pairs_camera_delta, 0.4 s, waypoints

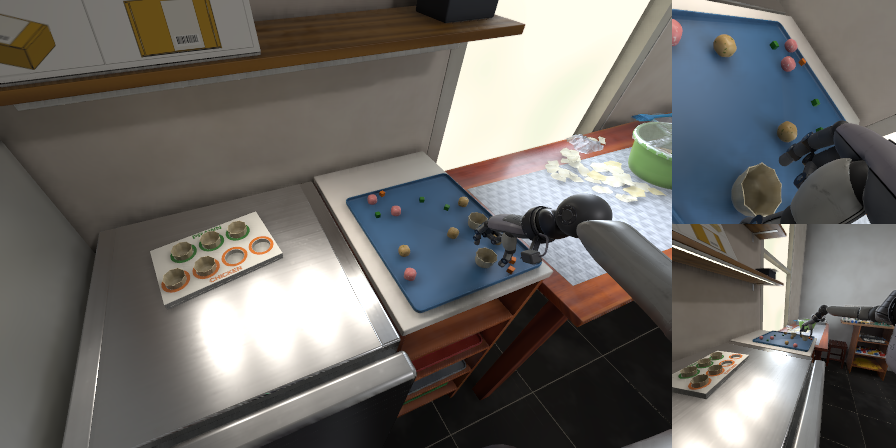R 324 57 674, 0 71 71, -49 -62 62, 36, tips 13 5 105, 13 71 105, 5 36 62, -8 34 56. Base. Camera 562, 0 -71 -71

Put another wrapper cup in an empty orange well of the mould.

position x=+0 y=+11 z=+10 rotation rx=+0.1 ry=+0.0 rz=+0.0 grip=-13 thumb thumb_x=+0 thumb_y=+9 thumb_z=+0 index index_x=+0 index_y=-7 index_z=+0 middle middle_x=+0 middle_y=+0 middle_z=+0 ring ring_x=+0 ring_y=+0 ring_z=+0 | base forward=+0 left=+0 turn_left=+0.0
